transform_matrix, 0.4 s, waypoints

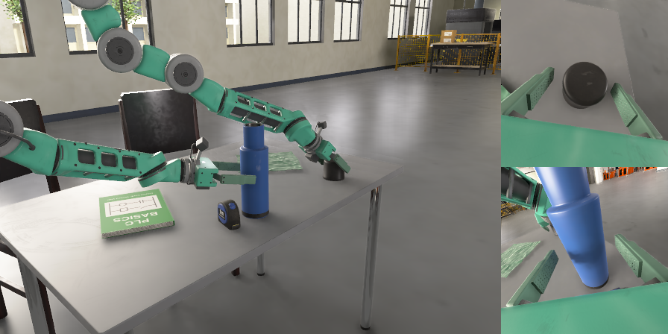R 340 341 855, 77 61 -17, 62 -78 0, 104. L 533 717 777, 43 60 -67, 81 -59 0, 104. Base. Camera 692 -605 1202, -31 90 -31, 95 32 -2
right matrix: 0.137 0.621 0.772 0.340 0.108 -0.784 0.612 0.341 0.985 0.000 -0.174 0.855; gripper: 0.104
left matrix: 0.394 0.810 0.434 0.533 0.538 -0.587 0.605 0.717 0.745 -0.005 -0.667 0.777; gripper: 0.104
base: 0.000 0.000 0.000

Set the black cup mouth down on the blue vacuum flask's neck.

right matrix: 0.133 0.626 0.768 0.373 0.105 -0.780 0.617 0.367 0.986 -0.001 -0.169 0.839; gripper: 0.064
left matrix: 0.394 0.810 0.435 0.539 0.540 -0.587 0.604 0.724 0.744 -0.003 -0.668 0.767; gripper: 0.064
